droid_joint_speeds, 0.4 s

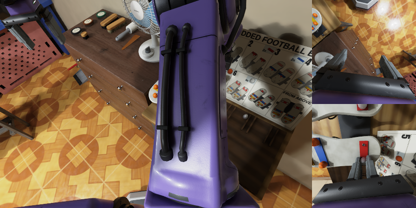R joints 124 7 -27 80 40 -55 103, 540 -451 168, 1 0 -100, 80 -60 1, 17. L joints 140 -3 23 62 17 -97 51, 588 100 417, 0 0 -100, 0 100 0, 94. Torso joints 811. Base. Camera 111 -238 681, 56 5 -83, -10 -99 -13

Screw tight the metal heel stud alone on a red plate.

[0.00, 0.00, 0.00, 0.00, 0.00, 0.00, 0.00, 0.70, 0.00, 0.00, 0.00, 0.00, 0.00, 0.00, 0.00, 0.00, 0.000, 0.000, 0.000, 0.000]
